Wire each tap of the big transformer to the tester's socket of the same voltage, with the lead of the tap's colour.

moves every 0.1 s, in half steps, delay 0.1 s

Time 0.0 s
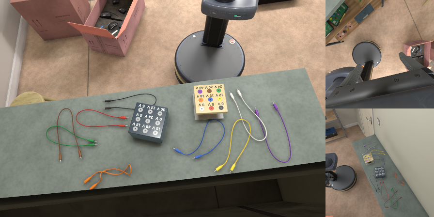C569 R469668464501600500403501523110e543579488

hold
B502498501
B506492505
B512484509
B519477513
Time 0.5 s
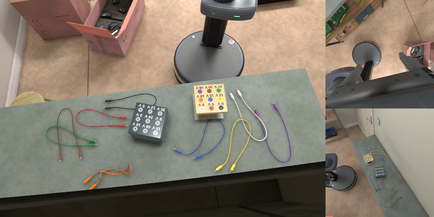C569 R467668462500600500402500522110e542579487

B525470517
B529464521
B533459525
B538454528
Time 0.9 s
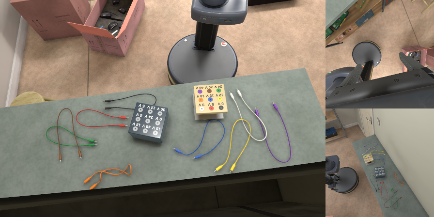C569 R454668448501600500401500517110e528579478

B541452529
B543449530
B542449530
B542449530
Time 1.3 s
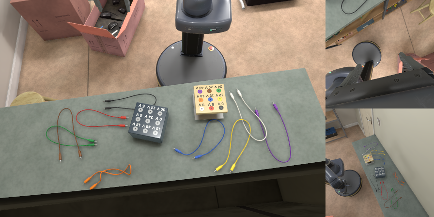C569 R437668428501600500400501509110e507579462

B541451530
B541452529
B538455527
B533460523
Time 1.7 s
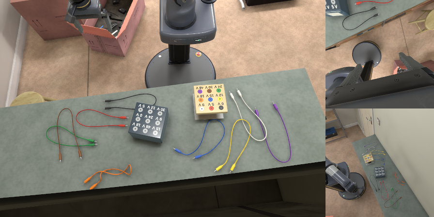C569 R417668400501600501400501499110e486579443

B529464521
B523471517
B518478514
B512486509
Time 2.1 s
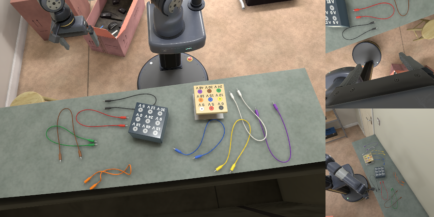C569 R407668382501600501400501493110e472579429

B506493504
hold
hold
hold
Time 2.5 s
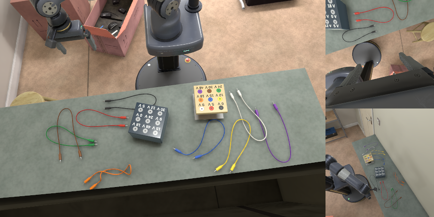C569 R406668379501600501400501491110e469579425

R500500500
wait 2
R517494490
R537490479
R560486467498498499500
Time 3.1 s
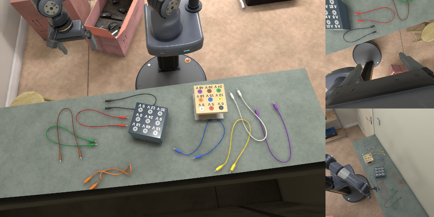C569 R409667378501600501400501491110e470579425

R578482455498496499500
R595478445498494499500
R603476442496492498500
R603476442496494498500
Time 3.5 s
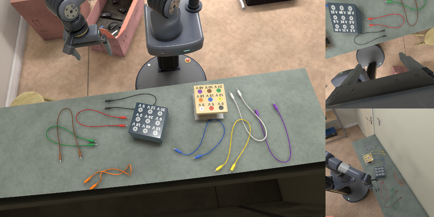C569 R427663367501600499401500488110e477578427

R601478441496494498500
R605478438496492498500
R602478439496494498500
R604476440496494498500
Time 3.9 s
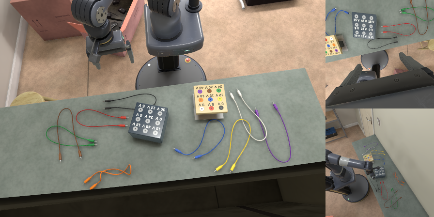C569 R449658354501600497401500483110e483577429

R604478440496492498500
R604478440496492498500
R602478439497494497500
R605478438497494497500
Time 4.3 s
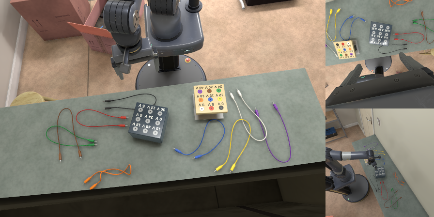C569 R471653341501600495402500478110e485577426

R601478441496494498500
R602478439496492498500
R599478440496492498500
R591480445496494498500
